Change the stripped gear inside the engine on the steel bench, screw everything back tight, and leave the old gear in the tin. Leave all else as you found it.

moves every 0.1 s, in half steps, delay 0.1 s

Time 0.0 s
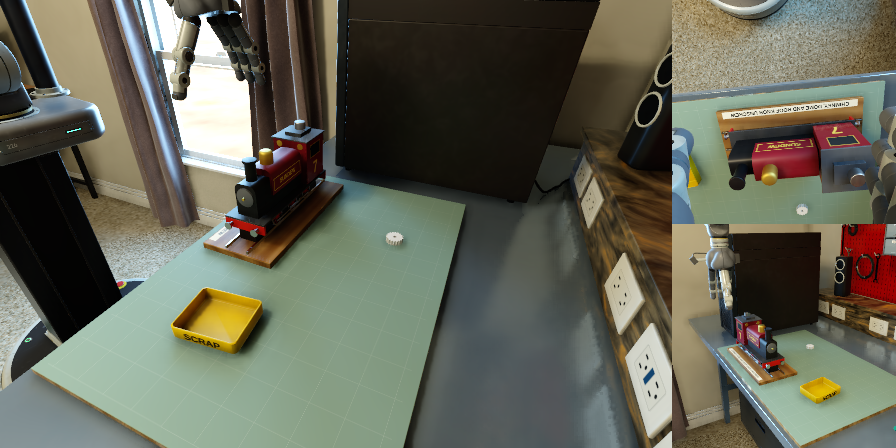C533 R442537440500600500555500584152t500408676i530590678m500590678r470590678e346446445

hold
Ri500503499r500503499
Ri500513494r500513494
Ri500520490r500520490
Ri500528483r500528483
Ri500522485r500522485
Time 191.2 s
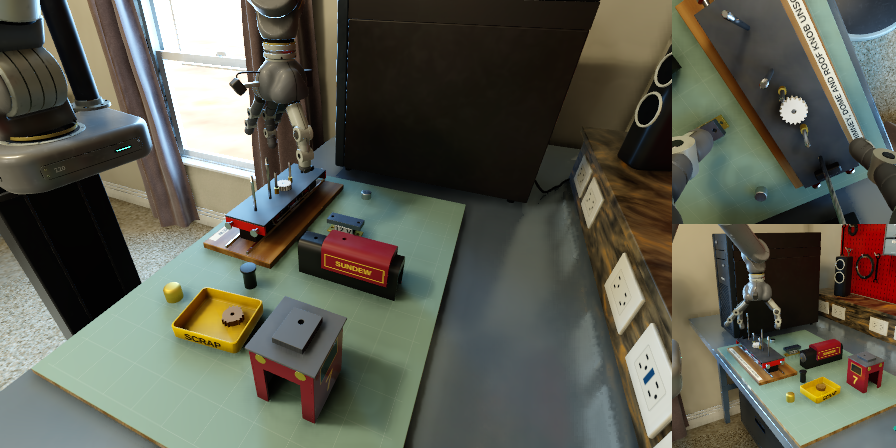C533 R477567429500600500447500585119t500426676i530624657m500568678r470625657e392447416

R558454465500552500500t500508500m500488500
R566490461502560502500t500508500m500488500
R570528457502562502500t500509500m500488500
R568554457500560500500t500509500m500488500
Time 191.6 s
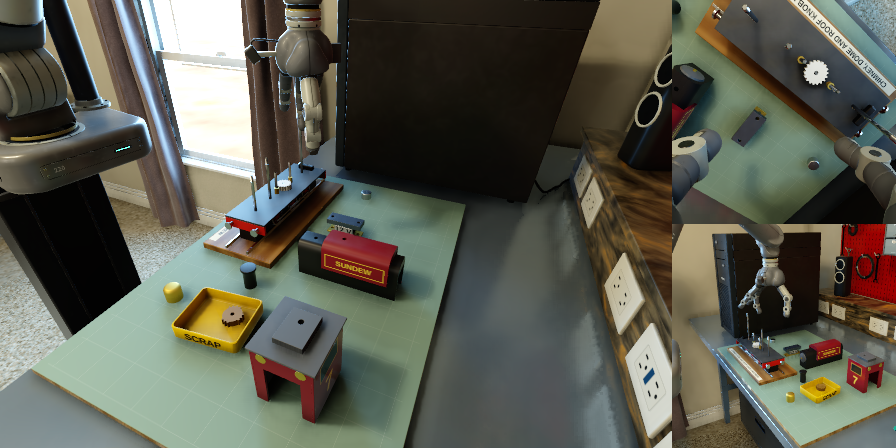C533 R489556421500600502484498599097t500434676i530624657m500554678r470625657e398450415

R562568463500556498500t500509500m500488500
R556574467500550498500t500509500m500488500
R546582474500540498500t500509500m500495500
R532584482500528498500t500509500m500495500
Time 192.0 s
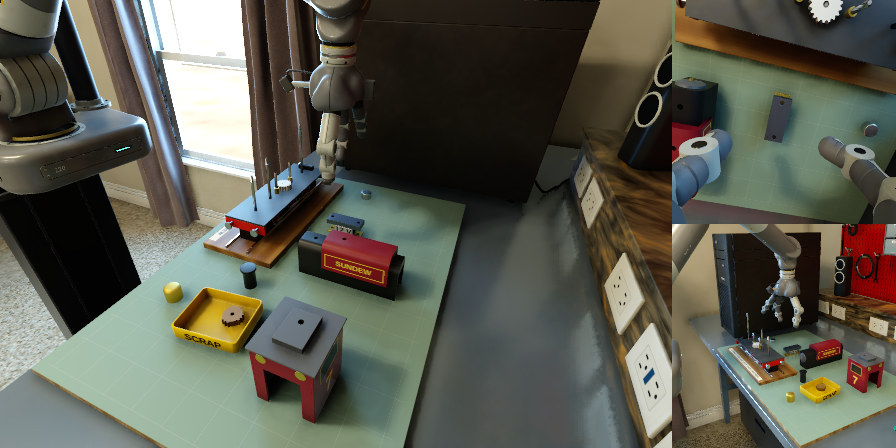C533 R503570413500600502528498596073t500443676i530624657m500539678r470625657e413461412

R516574490500514498500t500511500m500496500
R504558498t500512500
R498542500t500512500
R498528500t500502499m500495499
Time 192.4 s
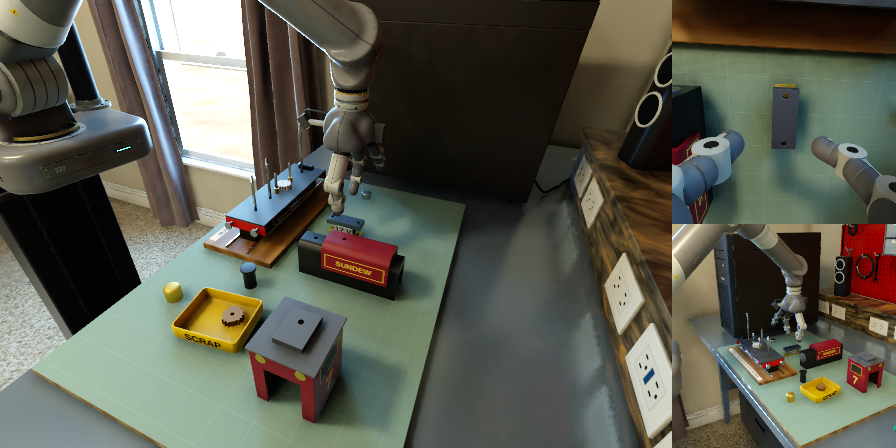C533 R508586410500600503541498591057t500454676i530624657m500534678r470625657e421469410

R498514500500500498500t500509498i500496504m500484496r500497503
Rt500502500i500501500m500499500r500500501
R500500500t500511498i500497503m500491497r500497503
Rt500503501i500501499m500509502r500501499
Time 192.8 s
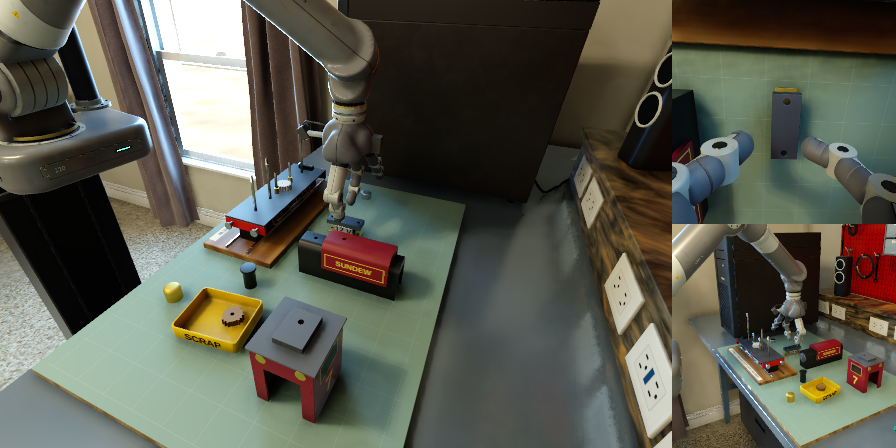C533 R508590410501600502541497591039t500462675i530623658m500524676r470623658e422470410

hold
Ri500502498m500508502
R500512502t500499500i500503497
R500534504
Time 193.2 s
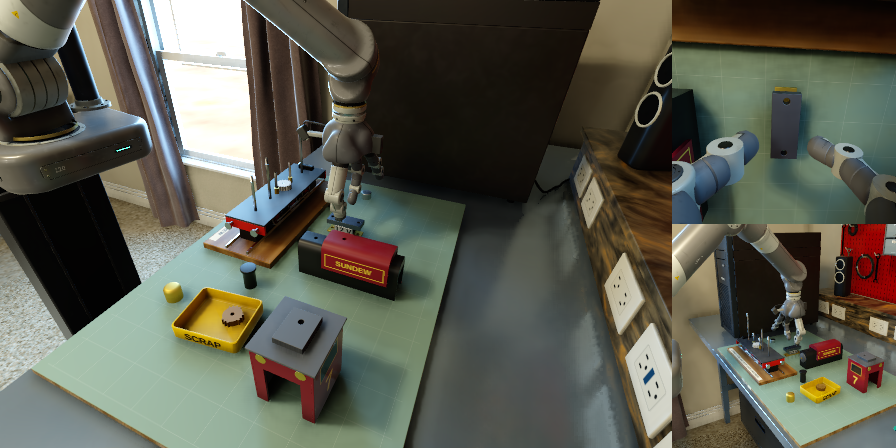C533 R508590410501600502541497591043t500465676i530622659m500532678r470624657e422470410

R500548504
R500548502
R500540500
R500530498
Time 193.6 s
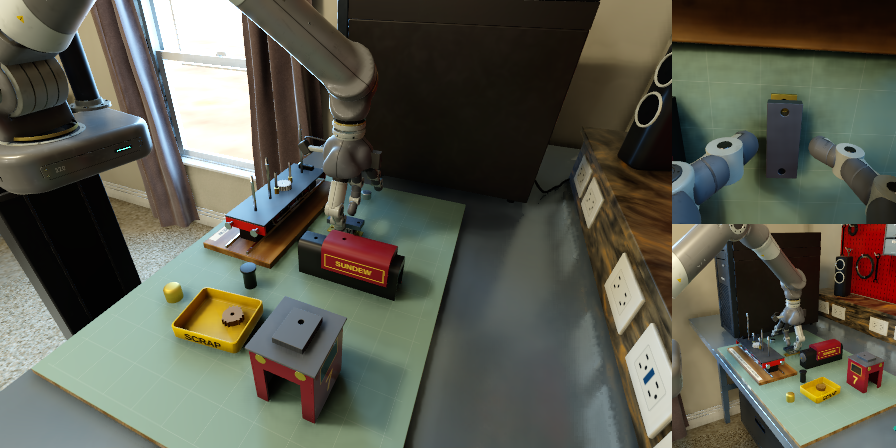C533 R508599411501600502541498591044t500465676i530622659m500532678r470624657e426474409

R500520500
R500508500
hold
hold
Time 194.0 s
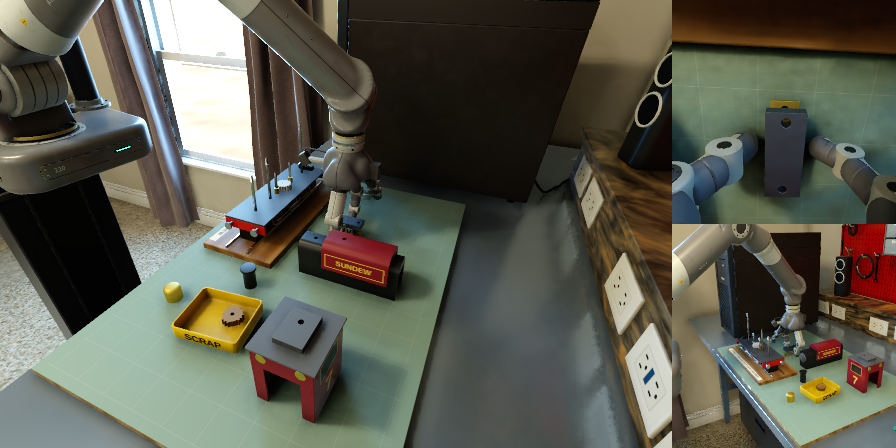C533 R508603411501600502541498591044t500465676i530622659m500532678r470624657e427476409

Rt500508500i500502498m500492500
Rt500512500m500488500
Rm500488500
Rt500503499m500496499
Rt500510497i500501499m500486495r500496504
